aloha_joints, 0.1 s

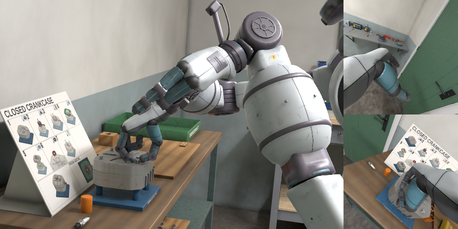R joints 101 21 -77 111 43 -90 70, 676 134 982, 0 1 -100, 97 24 0, 1, tips 23 42 133, 28 71 136, 9 56 79. L joints 36 56 33 139 25 -115 109, 532 589 1230, 79 5 -61, 9 -100 4, 68, tips 21 2 153, 21 -118 155, 9 -54 93. Torso joints 439. Base. Camera 272 1553 1380, 21 -96 -17, -97 -23 7
[0.630, 0.980, 0.581, 2.421, 0.441, -2.006, 1.900, 0.57, 0.021, 0.002, 0.153, 0.021, -0.118, 0.155, 0.009, -0.054, 0.093, 1.755, 0.362, -1.336, 1.943, 0.747, -1.566, 1.218, 0.01, 0.023, 0.042, 0.133, 0.028, 0.071, 0.136, 0.009, 0.056, 0.079, 0.439, 0.000, 0.000, 0.000]

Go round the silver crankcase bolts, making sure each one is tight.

[0.630, 0.981, 0.581, 2.421, 0.441, -2.006, 1.900, 0.57, 0.021, 0.002, 0.153, 0.021, -0.118, 0.154, 0.009, -0.054, 0.093, 1.755, 0.362, -1.336, 1.943, 0.747, -1.565, 1.219, 0.09, 0.023, 0.034, 0.133, 0.027, 0.080, 0.136, 0.009, 0.055, 0.085, 0.439, 0.000, 0.000, 0.000]
